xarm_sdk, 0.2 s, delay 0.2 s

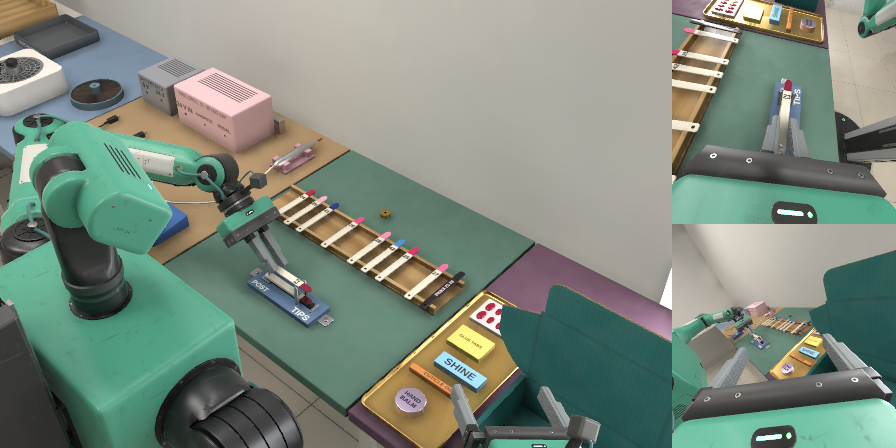R 342 -439 241, 60 79 -14, 76 -61 -22, 110. L 441 118 67, -1 -76 -66, -100 0 2, 13. Base. Camera -228 -728 1030, 54 55 -63, 70 -72 -3
right.set_servo_cartesian([342.3, -439.2, 241.4, -123.2, -75.1, -4.8])
right.set_gripper_position(850)
left.set_servo_cartesian([441.4, 118.0, 66.6, 178.5, -49.1, -89.0])
left.set_gripper_position(100)
base.move(0.0, 0.0, 0.0)

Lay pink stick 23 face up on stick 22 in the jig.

left.set_servo_cartesian([442.2, 117.7, 51.7, 178.6, -49.0, -89.0])
left.set_gripper_position(70)
base.move(0.0, 0.1, 0.0)
